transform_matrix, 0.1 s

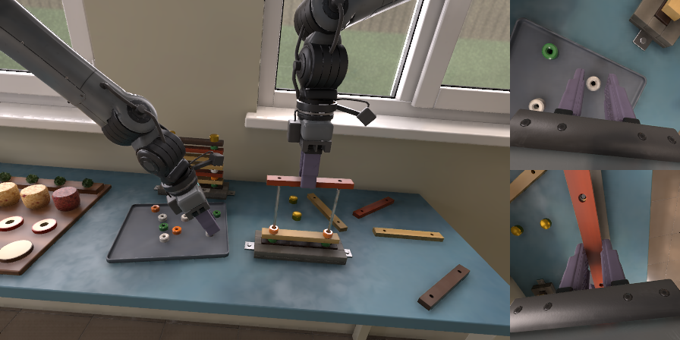R 278 8 186, -4 -4 -100, -100 0 4, 21. L 302 207 37, 18 -40 -90, -91 -42 0, 30. Base. Camera -188 110 429, 89 0 -45, 4 -100 6
right matrix: -0.001 -0.999 -0.041 0.278 -0.999 0.003 -0.036 0.008 0.036 0.041 -0.999 0.186; gripper: 0.021
left matrix: 0.380 -0.907 0.183 0.302 -0.815 -0.422 -0.397 0.207 0.437 0.002 -0.899 0.037; gripper: 0.030
base: 0.000 0.000 0.000

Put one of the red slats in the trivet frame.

right matrix: -0.001 -0.999 -0.040 0.278 -0.999 0.003 -0.043 0.008 0.043 0.040 -0.998 0.180; gripper: 0.000
left matrix: 0.381 -0.906 0.184 0.302 -0.814 -0.423 -0.398 0.208 0.438 0.002 -0.899 0.037
